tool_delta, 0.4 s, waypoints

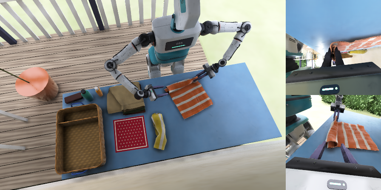R 145 1232 533, 79 50 34, 40 0 -92, 64. L 422 1269 653, -80 50 -32, 37 0 -93, 13. Base. Camera 1296, -3 93 37, 100 3 0

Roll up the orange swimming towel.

R507493537497500502530 L500500500500500500495 B500500500
